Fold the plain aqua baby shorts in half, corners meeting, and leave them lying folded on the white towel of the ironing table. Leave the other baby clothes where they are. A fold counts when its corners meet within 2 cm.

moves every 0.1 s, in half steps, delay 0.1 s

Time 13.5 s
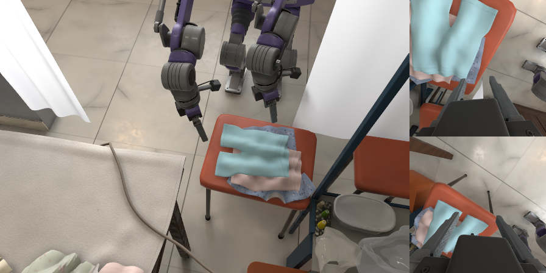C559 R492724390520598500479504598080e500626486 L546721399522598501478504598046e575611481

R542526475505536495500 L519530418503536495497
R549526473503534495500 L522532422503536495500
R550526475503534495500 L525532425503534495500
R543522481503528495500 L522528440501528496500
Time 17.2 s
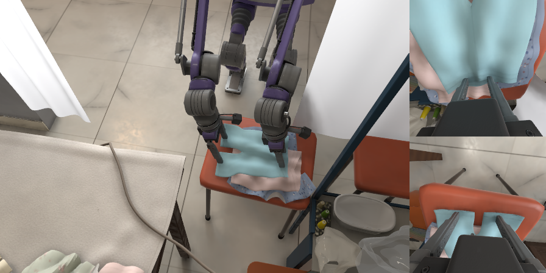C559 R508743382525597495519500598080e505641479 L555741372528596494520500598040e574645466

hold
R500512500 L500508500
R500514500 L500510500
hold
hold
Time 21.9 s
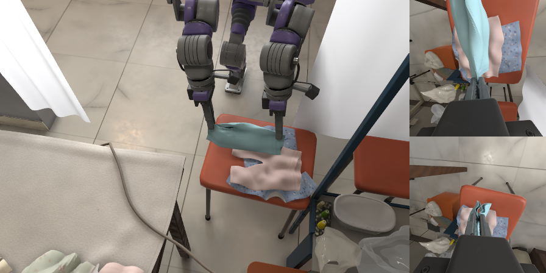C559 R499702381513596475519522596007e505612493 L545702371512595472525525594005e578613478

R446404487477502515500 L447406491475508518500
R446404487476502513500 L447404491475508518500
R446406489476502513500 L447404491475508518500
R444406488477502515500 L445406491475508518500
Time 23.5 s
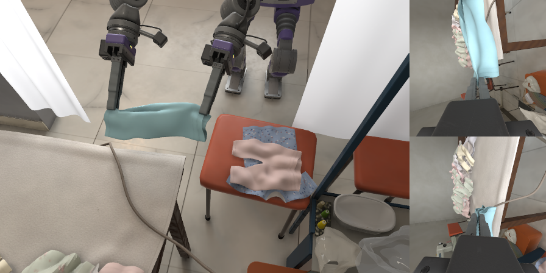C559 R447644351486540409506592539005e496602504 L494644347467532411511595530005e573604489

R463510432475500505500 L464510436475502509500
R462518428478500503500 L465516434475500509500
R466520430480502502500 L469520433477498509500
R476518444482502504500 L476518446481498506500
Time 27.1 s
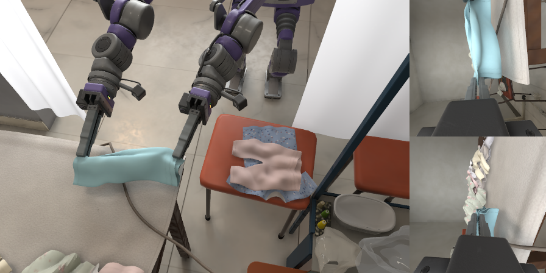C559 R434652329484516403502599516004e484640485 L481652328464507407502600507005e559643473

R476528524510504498500 L478528529511504496500
R474526524512504497500 L475526528513504495500
R470526523510504498500 L469524525513504495500
R468526521510506498500 L468524523513504493500
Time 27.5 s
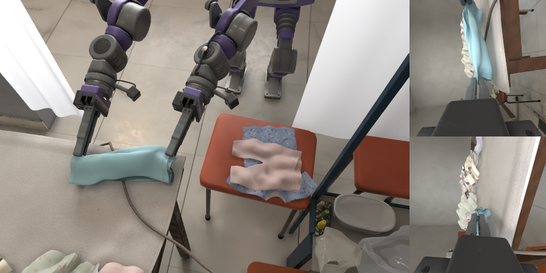C559 R429658334482522404504598522004e484634487 L477658333462516409506599514005e559637475

R469522517508506498500 L471524518511504494500
R476518513506504499500 L478518513509504496500
R485512507504502499500 L487510507
hold
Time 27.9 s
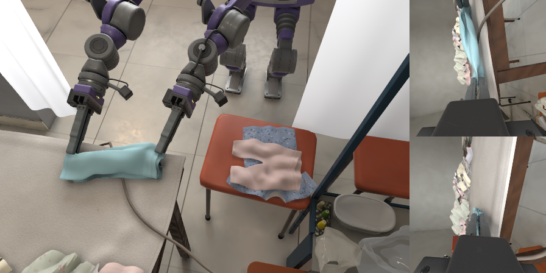C559 R423663338479528406506596527004e482633489 L470663337460525412510597522005e556640476

hold
hold
L500500500
R502500498 L502500500
R509502492 L509502494498500500500
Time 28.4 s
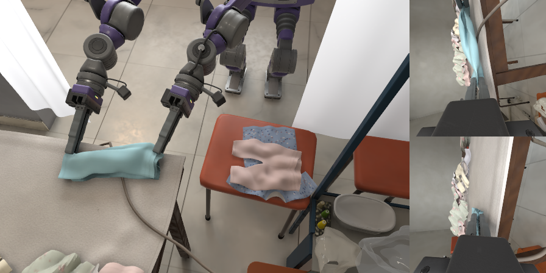C559 R422664338479528406506596528004e482634489 L470664337460525412511597523005e556641476

R515504486498498500500 L517504486497498503500
R518504480496496501500 L521506481495498503500
R518502478494496501500 L518504480495498503500
R518500478494498501500 L516502480495496503500
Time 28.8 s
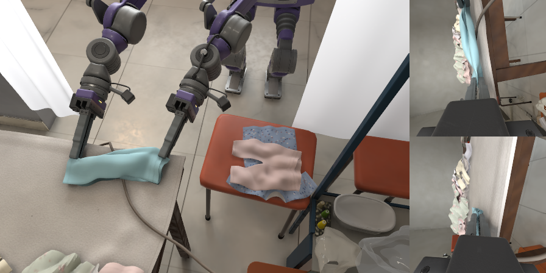C559 R425664335481527406506596526004e482637487 L473665334461521411509598520005e557641475

R516500480494498501500 L516500480495496503500
R508502488 L510500488496498501500
hold
hold
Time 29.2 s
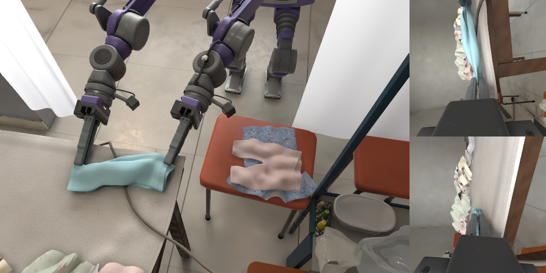C559 R428665331482524405505597523004e482644485 L476665331462518409507598517005e557647474

R500492500500500500516 L500492502500500500516
R500486500 L500486500
R500488500 L500488500
hold
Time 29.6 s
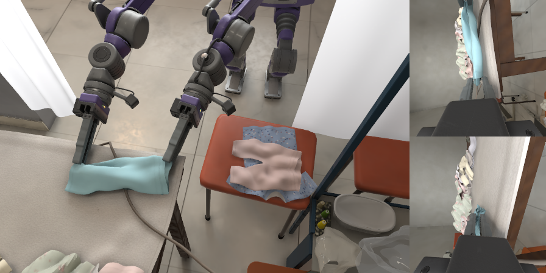C559 R428663331482524405504597523015e482645485 L476663331462518409507598517021e557646474

hold
hold
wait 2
R485498517 L512498510
R471496537 L525494521
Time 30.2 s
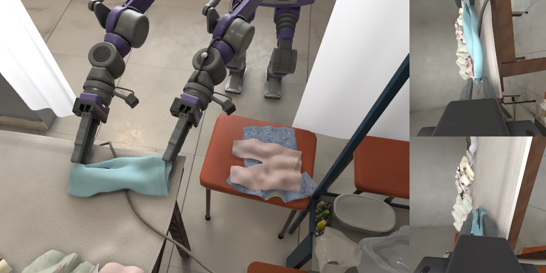C559 R428663331482524405505597523020e482645485 L476663331462518409507598517021e557646474

R470488551 L532488534
R477480554 L533482538
R491462561 L531462551
R508444566 L528444562
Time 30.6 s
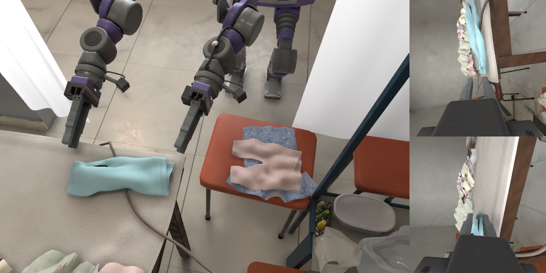C559 R422659343482523404504597523020e482627491 L483659339462518409507598517021e563625478

R516438566 L526438564
R517444560 L522444557
R514456544 L516456544
R509468531 L511470530
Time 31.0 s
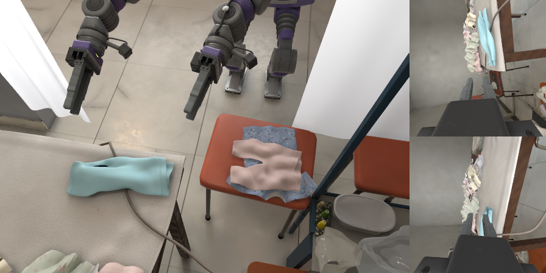C559 R425646357482523404504597523020e487607502 L488646352462518409507598517021e570606488

R503486516 L505486515
R501496504
hold
hold
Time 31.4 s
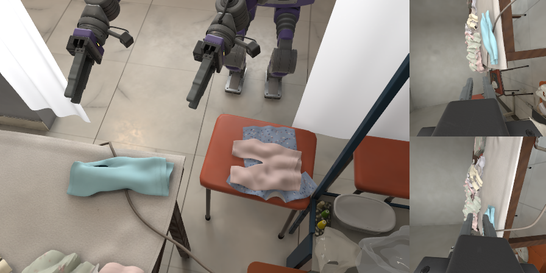C559 R426643360482524405505597523020e489603506 L489644355462518409507598517021e573601492

hold
hold
hold
hold
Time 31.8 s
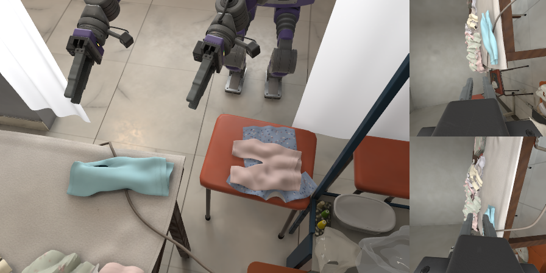C559 R426643360482524405505597523020e489603506 L489644355462518409507598517021e573602491

hold
hold
hold
hold
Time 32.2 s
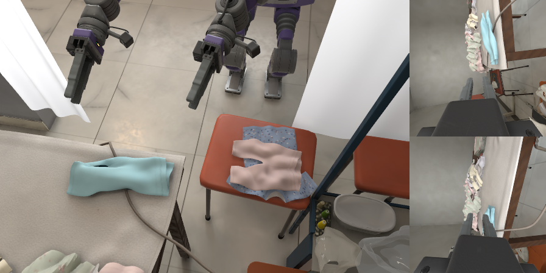C559 R426643360482524405505597523020e489603506 L489644355462518409507598517021e573602491

done
